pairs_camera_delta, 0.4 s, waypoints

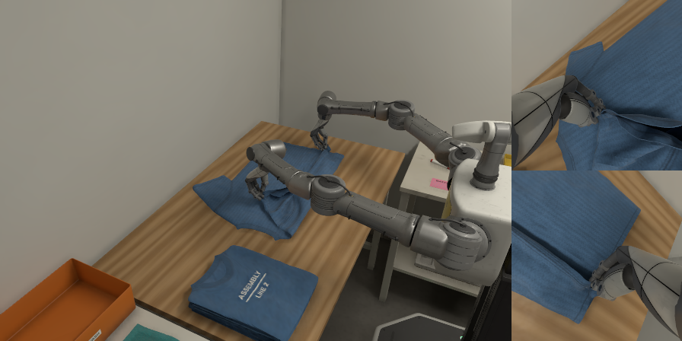R 337 -113 2092, 48 84 25, -75 25 61, 0, tips 19 54 130, 25 63 136, 7 59 134, -11 54 131. L 27 97 1745, 24 87 42, 86 0 -50, 0, tips 21 -62 127, 30 -65 137, 6 -47 130, -11 -51 131. Base. Camera 1073, -1 -84 -54

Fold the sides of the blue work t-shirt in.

R: position x=-9 y=+6 z=+9 rotation rx=-0.1 ry=-0.1 rz=-0.5 thumb thumb_x=+3 thumb_y=+27 thumb_z=-17 index index_x=-4 index_y=-26 index_z=-12 middle middle_x=-1 middle_y=-11 middle_z=-6 ring ring_x=+0 ring_y=+0 ring_z=+0 | L: position x=-11 y=+12 z=+14 rotation rx=+0.1 ry=-0.2 rz=+0.2 thumb thumb_x=+2 thumb_y=-20 thumb_z=-14 index index_x=-10 index_y=+30 index_z=-14 middle middle_x=+0 middle_y=+1 middle_z=-1 ring ring_x=+0 ring_y=+0 ring_z=+0 | base forward=+0 left=+0 turn_left=+0.0
